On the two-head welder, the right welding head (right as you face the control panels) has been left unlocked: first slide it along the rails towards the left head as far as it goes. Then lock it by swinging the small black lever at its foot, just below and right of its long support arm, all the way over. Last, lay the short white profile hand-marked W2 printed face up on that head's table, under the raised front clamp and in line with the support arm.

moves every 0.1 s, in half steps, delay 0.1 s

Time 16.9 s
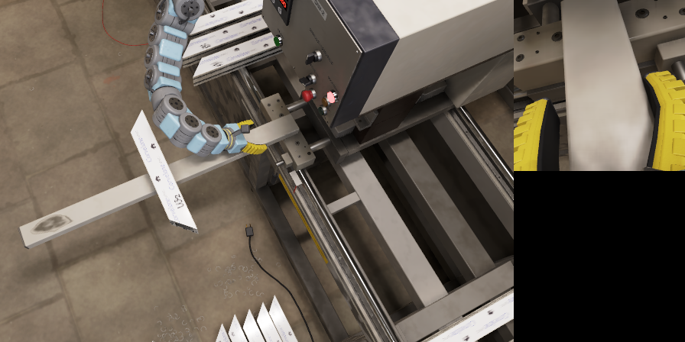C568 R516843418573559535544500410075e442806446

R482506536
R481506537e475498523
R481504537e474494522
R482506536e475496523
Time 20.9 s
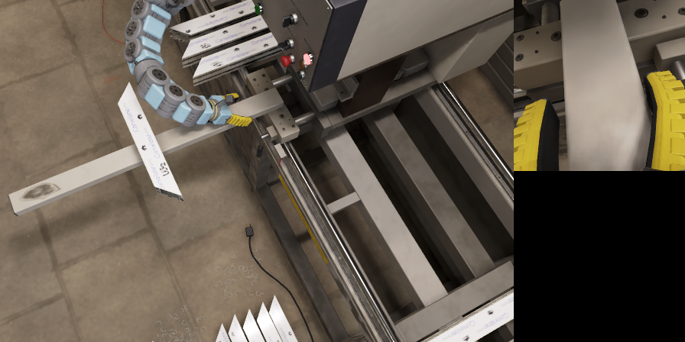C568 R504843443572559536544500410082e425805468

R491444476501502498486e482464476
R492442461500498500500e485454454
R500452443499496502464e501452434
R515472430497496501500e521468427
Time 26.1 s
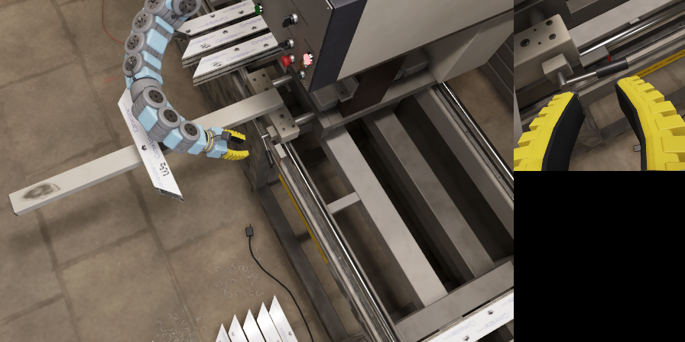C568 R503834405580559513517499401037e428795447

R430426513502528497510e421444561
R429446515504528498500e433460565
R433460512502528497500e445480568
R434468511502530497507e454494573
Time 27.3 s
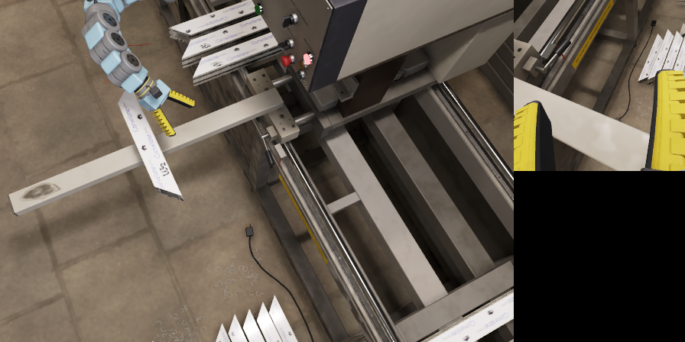C568 R456810415568560458448500414086e399780495

R418494515502536501500e512530564
R418502518500536500500e517532563
R422510520500536500500e523528561
R421518522502536501500e528530555
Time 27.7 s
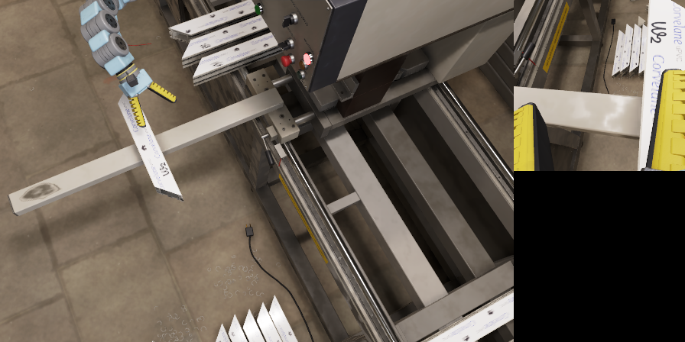C568 R438809419554561442427500432091e401785510

R423524523502534501500
R428524521502532501500
R445518515502524501500
R466512511500516500500e516510521
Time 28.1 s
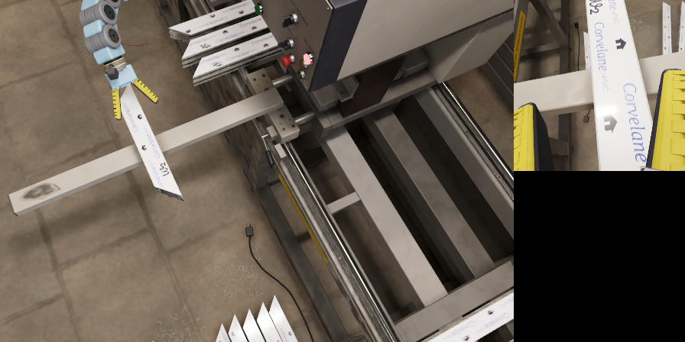C568 R423814424538562431412500452091e407789522

R484508504500508500500e514514508
R496502502
hold
hold
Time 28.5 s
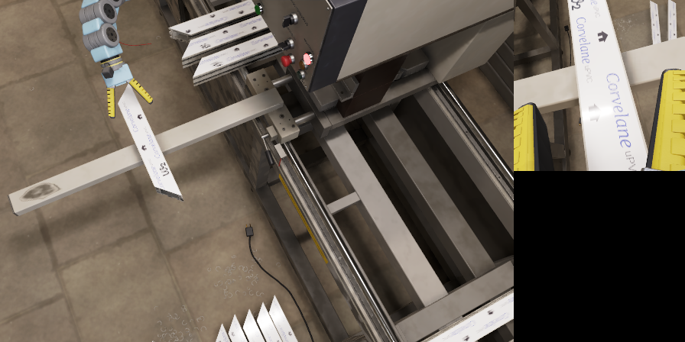C568 R419815425534562429410500457091e409791525

R503514495
R505526491
R506534490
R505538487
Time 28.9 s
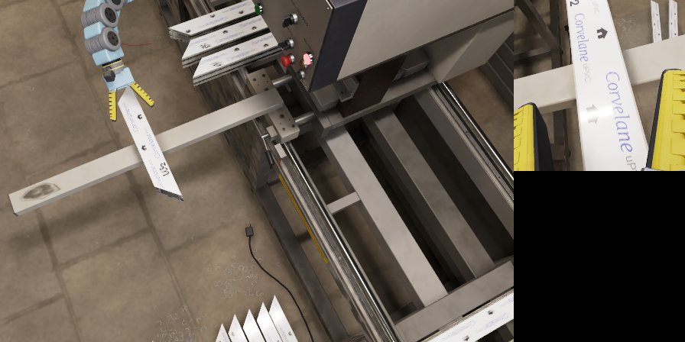C568 R420819423535561429410500457091e409792524

R508540486
R507538488
R504532489
R502524492
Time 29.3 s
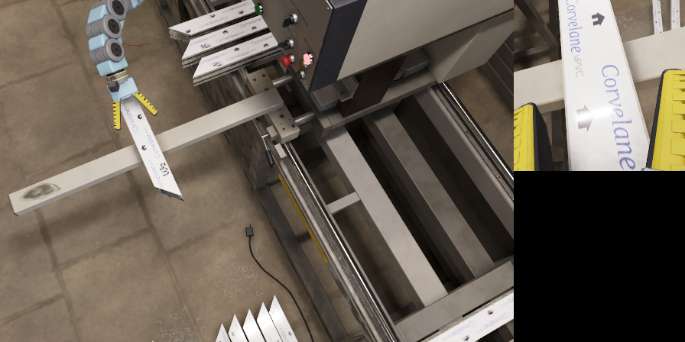C568 R421828420535561429410500456091e411796522

R504512498
hold
hold
R500500500500500500460
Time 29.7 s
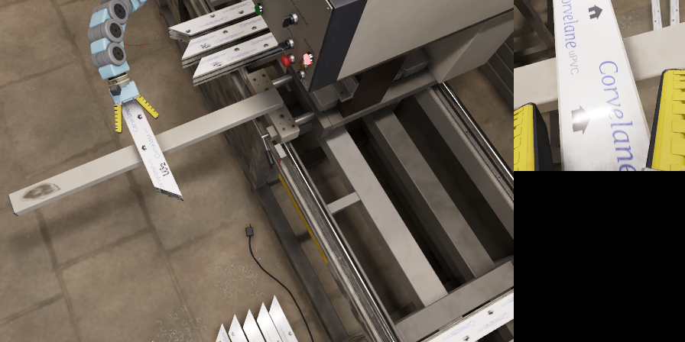C568 R422830420534561429410500457091e412798521

R500500500500500500460
R500500500500500500460
R500500500500500500460
R500498500500500500490
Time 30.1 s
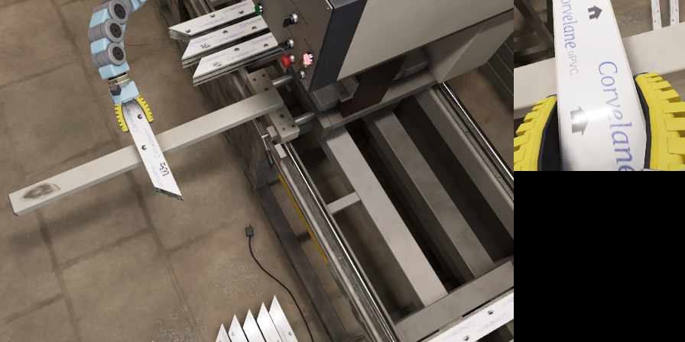C568 R422830420534561429410500457060e412798521

R500498500500500500490
R500500500500500500490
hold
hold
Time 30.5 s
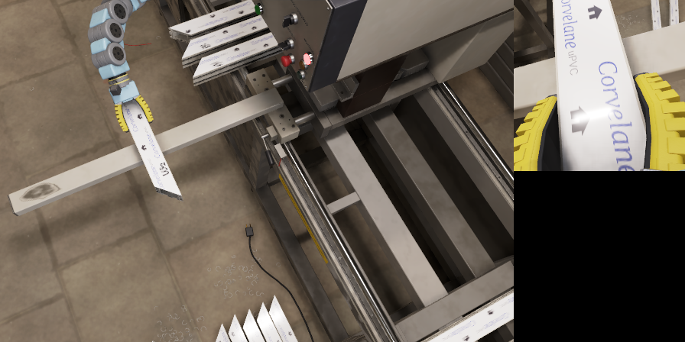C568 R422830420534561429410500457060e412798521

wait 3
R501486498
R501476498e488482500
R499472497
R498476503
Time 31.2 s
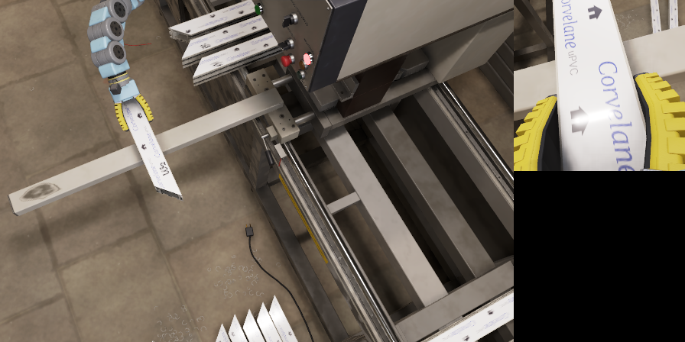C568 R422827419534562429410500457060e411795521

R499484502
hold
hold
hold
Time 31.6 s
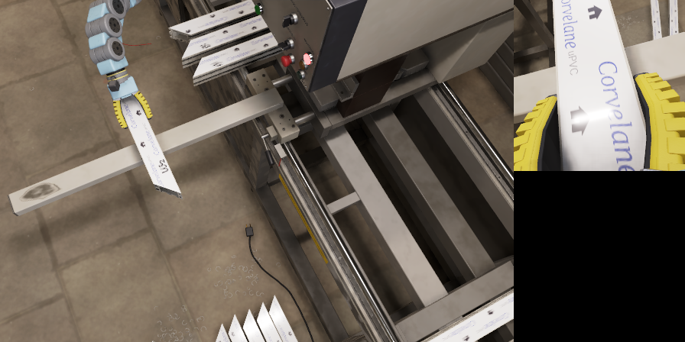C568 R422824420534562429410500457060e410794521

R511498501498492499500
R524498502498484499500
R537498503497476498500
R547498506497470498500
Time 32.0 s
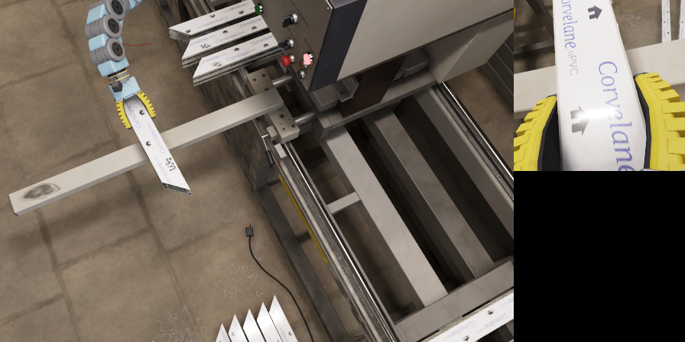C568 R425825420540562432414500449060e410795520

R551498508498466499500
R552498509498464499500
R552496506498466499500
R555496508498466499500
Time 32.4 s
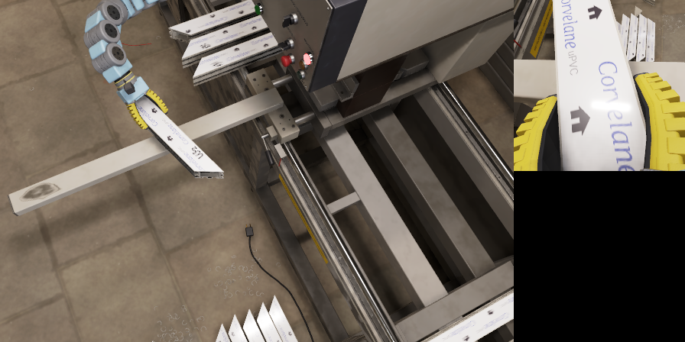C568 R437825422557562445431500428060e409799513

R555498508498464499500e495506460
R555498508499464497500e494504458
R552500509501466498500e493498457
R552500509500466500500e489490459
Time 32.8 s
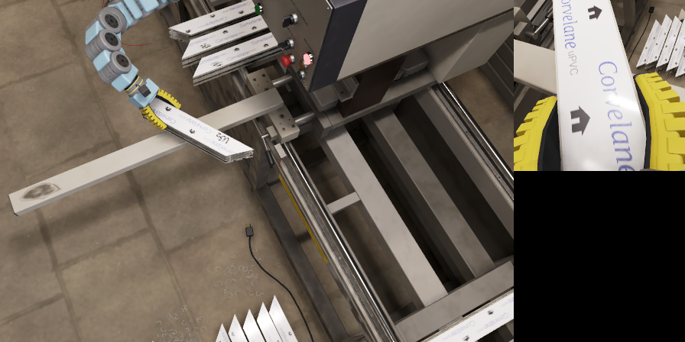C568 R449825424570561463453500412060e408801504

R551498508498466499500e485486457
R551496508499466497500e487486454
R552496509498466499500e492484449
R552498509498466499500e497484448
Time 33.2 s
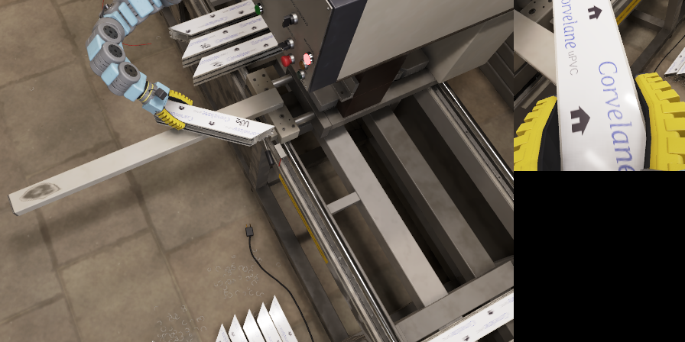C568 R460825426577561483478500402060e405798494

R550500510499466497500e500486443
R550500510501466498500e506488441
R551498511500464500500e512488438
R552498509498466499500e515486437
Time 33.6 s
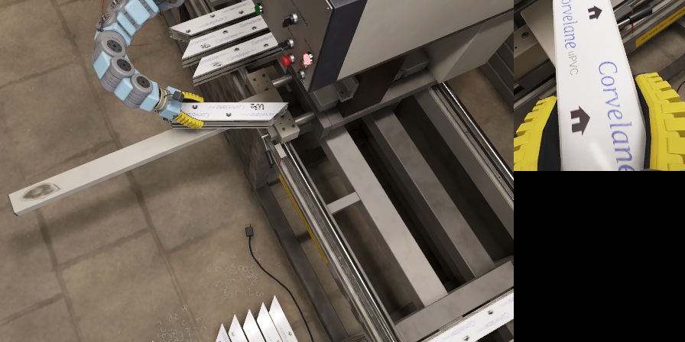C568 R472825428579561505506500400060e406795482

R554498510498466499500e520482437
R559498513500466500500e530490439
R573496521500470500500e543504449
R583498529501474498500
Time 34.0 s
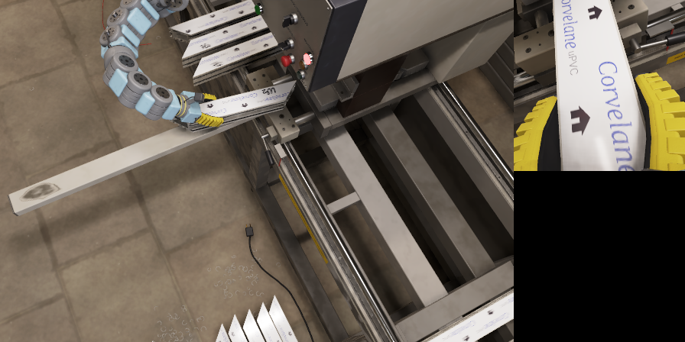C568 R485825431574562525532500405060e411792467

R588500536500482496500
R588500536499490497500
R583500540
R583498540
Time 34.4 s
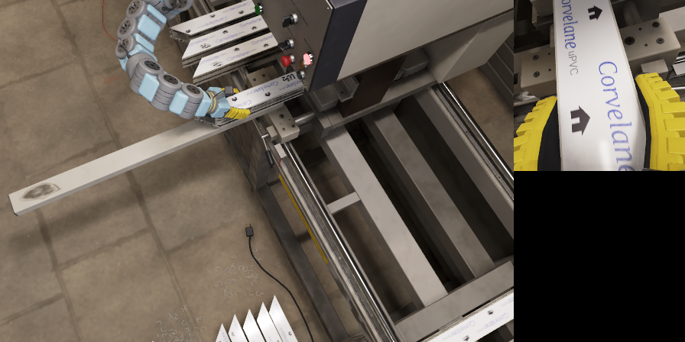C568 R505826439570562534544499410060e422794461

R582498542
R584498539
R582498538
R583498540
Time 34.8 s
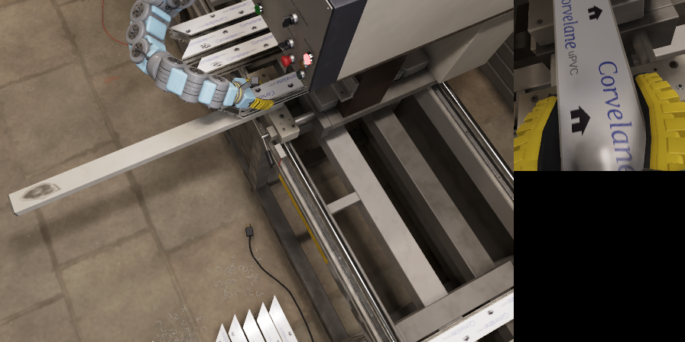C568 R524826448571562534544500410060e432797461

R582498542
R583498540e552504490
R584500539e554504490
R582500538e556504491
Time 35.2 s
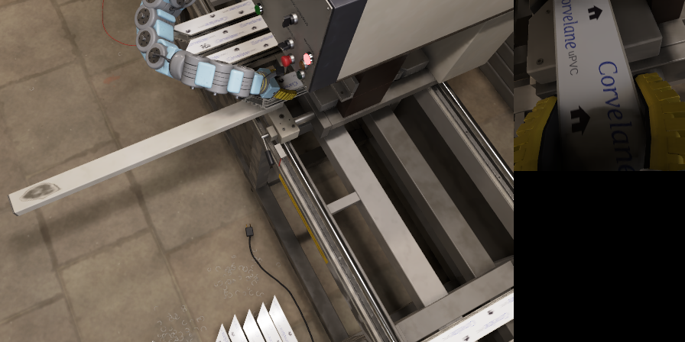C568 R542827458571562534544500410060e444798459

R578500537e556504491
R567500531e554506494
R548504521e537508500
R528510511e521508503
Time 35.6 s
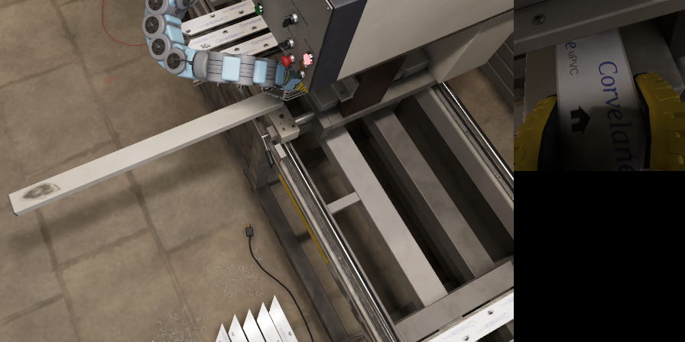C568 R559827466571562534544499410060e457799457

R516514504e511510504
R512512502e507510504
Re503504502
R500502500
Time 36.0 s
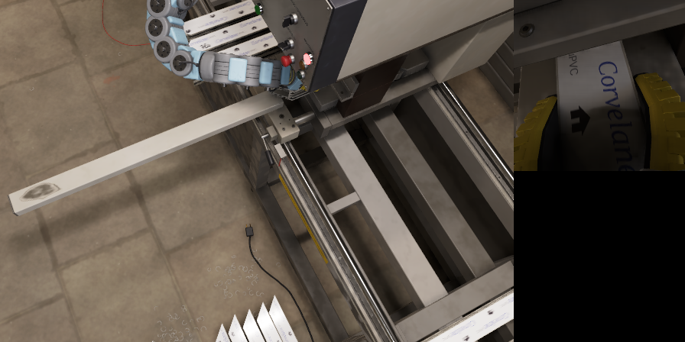C568 R562830467571561535544500410060e461801457

hold
hold
R500504500500502500531
hold
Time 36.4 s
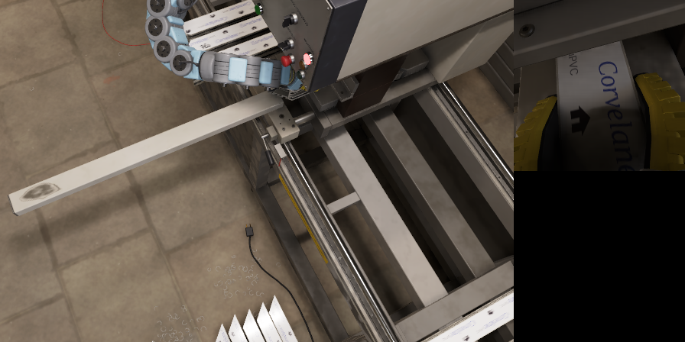C568 R562830467572561535544500410062e461801457

R500500500500500500500
hold
hold
hold
R495492497
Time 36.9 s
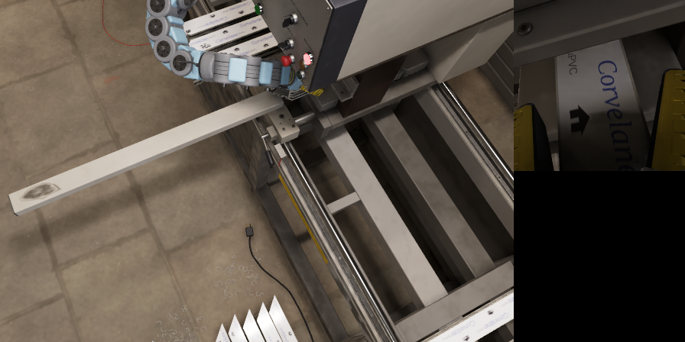C568 R562830467572561535543500410092e461801458

R486478492
R473464487
R459452479
R442452469e455478490
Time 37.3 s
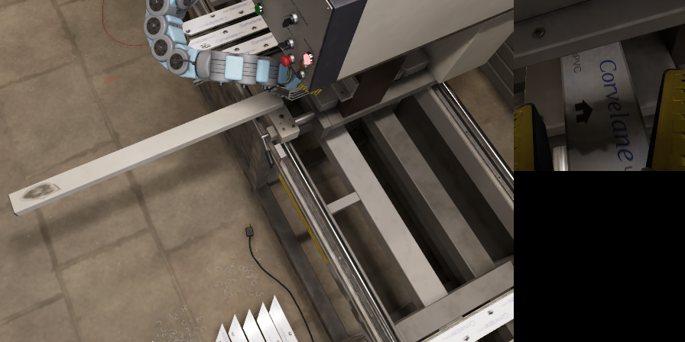C568 R559826466572561534543500410092e458799457

R428460466503498499500e445484496
R419468461504498498500e441494503
R415470459504498498500e441498506
R420472459504498498500e448498503
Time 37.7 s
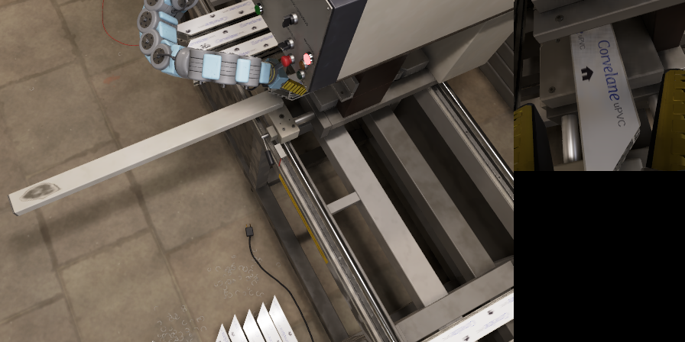C568 R544816458573560534543499410092e446795457

R425474462504498498500
R437478469
R456484480501498498500
R475492491
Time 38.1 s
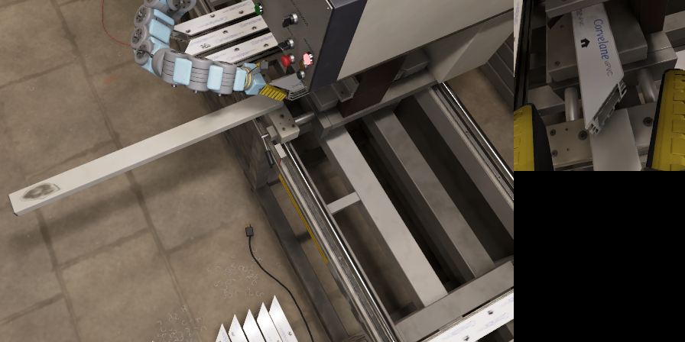C568 R528810450574558534543499409092e436794458

R490498497
hold
hold
hold
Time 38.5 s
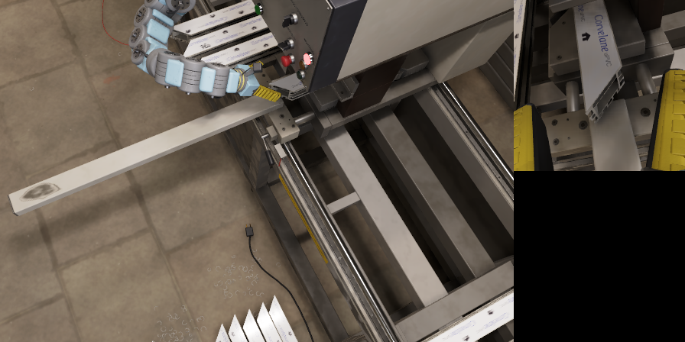C568 R524809449574557535543499410092e434794457

hold
hold
hold
hold
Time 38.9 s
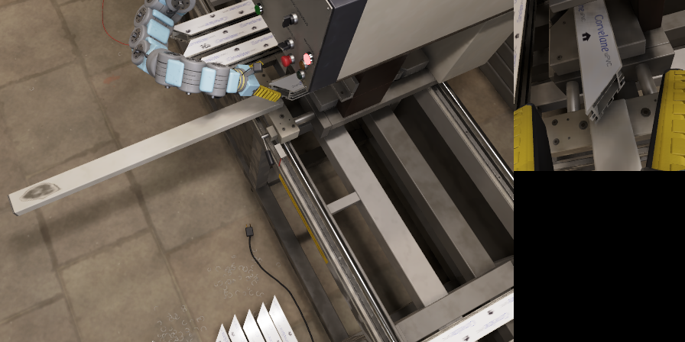C568 R524809449574557535543500410092e434794457

hold
hold
hold
hold
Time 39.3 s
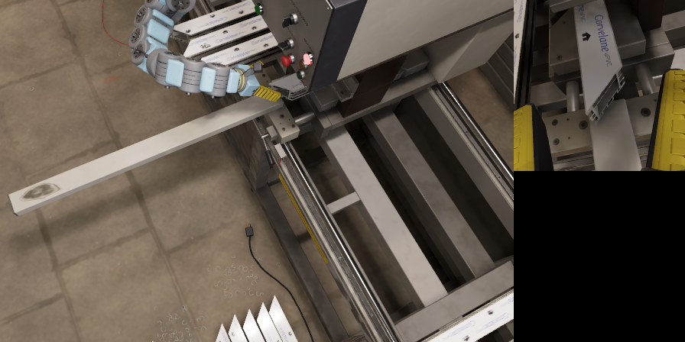C568 R524809449574557535544500410092e434794457

done
